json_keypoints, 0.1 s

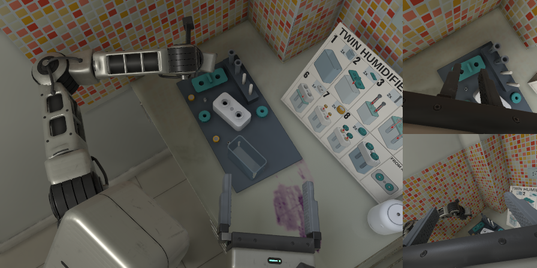R 363 80 544, 40 91 -10, 89 -41 -17, 110. L 407 527 186, 31 43 -85, 81 -58 1, 30. Base. Camera 258 -7 1108, 8 34 -94, 93 -36 -5
{"right": {"points": [315.2, -28.9, 556.7, 305.3, 107.2, 555.2, 421.5, 53.3, 533.2]}, "left": {"points": [369.7, 475.1, 287.9, 427.7, 512.4, 186.6, 387.0, 541.5, 186.3]}, "base": [0.0, 0.0, 0.000]}

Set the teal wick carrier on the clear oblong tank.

{"right": {"points": [315.0, -29.2, 556.9, 305.0, 106.9, 555.4, 421.3, 53.0, 533.4]}, "left": {"points": [378.4, 473.3, 269.8, 431.5, 515.2, 167.5, 387.8, 539.4, 167.0]}}
